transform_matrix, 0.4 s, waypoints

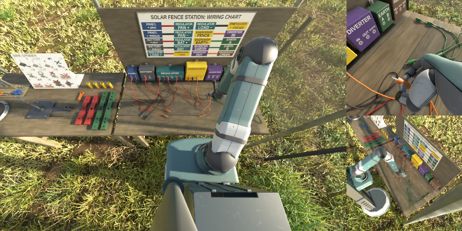R 559 -111 127, 44 48 -75, 19 -87 -45, 1, tips 18 35 106, 19 56 108, 6 45 63. Base. Head 0 64. Camera 2 173 896, 44 0 -90, 0 -100 0
matrix: 0.875 0.192 0.444 0.559 -0.054 -0.874 0.483 -0.111 0.481 -0.447 -0.754 0.127; gripper: 0.001; thumb: 0.018 0.035 0.106; index: 0.019 0.056 0.108; middle: 0.006 0.045 0.063
base: 0.000 0.000 0.000
head: 0.001 1.116

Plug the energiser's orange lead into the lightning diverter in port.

matrix: 0.894 0.002 0.447 0.598 -0.235 -0.848 0.475 -0.159 0.380 -0.530 -0.758 0.074; gripper: 0.000; thumb: 0.021 0.058 0.092; index: 0.024 0.033 0.092
